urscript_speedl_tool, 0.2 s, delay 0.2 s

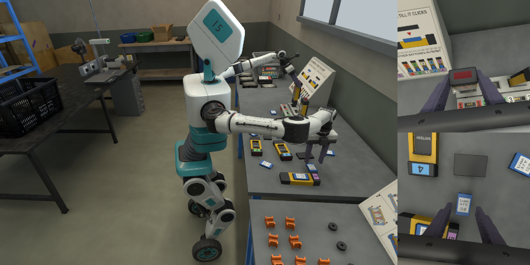R 526 721 836, 0 100 0, 100 0 -6, 56. L 667 565 1472, 57 82 -7, -11 -1 -99, 59. Base. Camera 1595, -3 53 85, 100 6 0

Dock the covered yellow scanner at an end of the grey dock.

speedl(in_tool([0.000, 0.000, 0.000, 0.00, 0.00, 0.00]), a=5) # right
rq_move(144) # right
speedl(in_tool([-0.037, 0.007, 0.046, 0.00, 0.00, 0.00]), a=5) # left
rq_move(158) # left
set_base([0.000, 0.000, 0.00])
